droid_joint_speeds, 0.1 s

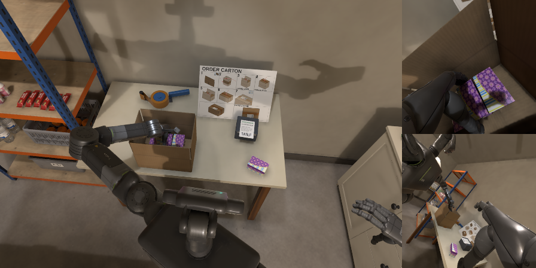R joints 44 73 -32 77 -23 95 99, 379 -361 1172, 0 71 -71, 0 71 71, 96, tips 15 -36 106, 21 130 107, 4 131 108, -12 131 105, -30 124 85. L joints 103 89 -132 106 -127 44 -110, 374 499 899, -8 -13 -99, -84 -52 14, 96, tips 15 16 121, 21 -110 122, 4 -110 123, -12 -111 120, -28 -108 99. Torso joints 375. Base. Camera -130 -96 2047, 46 34 -82, 60 -80 0

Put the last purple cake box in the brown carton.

[0.00, 0.00, 0.00, 0.00, 0.00, 0.00, 0.00, 0.00, 0.000, 0.000, 0.000, 0.000, 0.000, 0.000, 0.000, 0.000, 0.000, 0.000, 0.000, 0.000, 0.000, 0.000, 0.000, 0.24, 0.27, 0.45, 0.24, 0.36, 0.61, -0.48, 0.00, 0.000, 0.000, 0.000, 0.000, 0.000, 0.000, 0.000, 0.000, 0.000, 0.000, 0.000, 0.000, 0.000, 0.000, 0.000, 0.000, 0.000, 0.000, 0.00]
